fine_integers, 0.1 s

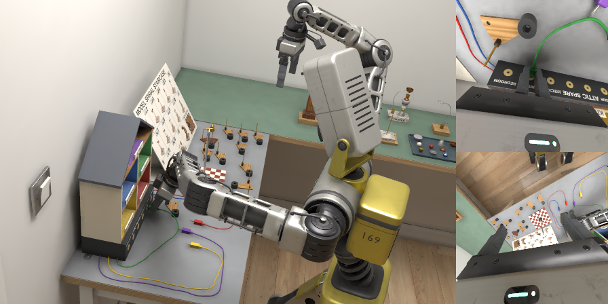R 312 -255 474, 0 0 -100, 0 100 0, 110. L 588 21 40, 40 11 -91, -26 97 0, 12. Base. Camera -43 1219 1142, 27 -80 -54, -91 -39 12
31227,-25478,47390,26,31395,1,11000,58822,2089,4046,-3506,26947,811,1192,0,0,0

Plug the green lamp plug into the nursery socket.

31310,-25486,47374,25,31405,-1,11000,59819,2441,4035,-3507,26850,816,29,8,5,1
